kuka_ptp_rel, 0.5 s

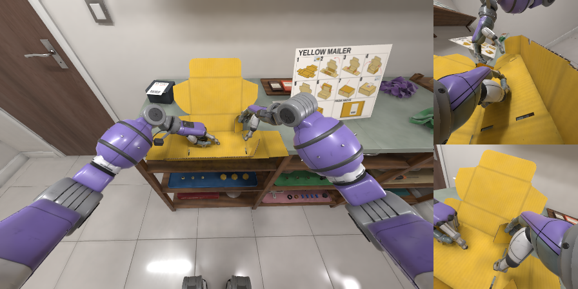R joints 58 32 -30 105 40 -71 36, 568 -106 926, 4 35 -94, 99 12 9, 74, tips 15 2 124, 21 90 125, 4 92 125, -13 92 122. L joints 64 27 -37 80 83 -67 -55, 541 57 854, 5 -23 -97, -21 95 -24, 0, tips 32 -78 95, 29 -110 121, 5 -40 64, -10 -38 59. Torso joints 437. Base. Head 0 50. Camera 160 0 1316, 64 0 -77, 0 -100 0

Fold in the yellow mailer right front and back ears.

R: PTP_REL {A1 -0.94, A2 7.27, A3 5.46, A4 6.32, A5 7.45, A6 -3.61, A7 -0.44}
R: GRIP(74.5)
L: PTP_REL {A1 -0.03, A2 0.05, A3 0.07, A4 -0.11, A5 0.13, A6 -0.02, A7 -0.17}
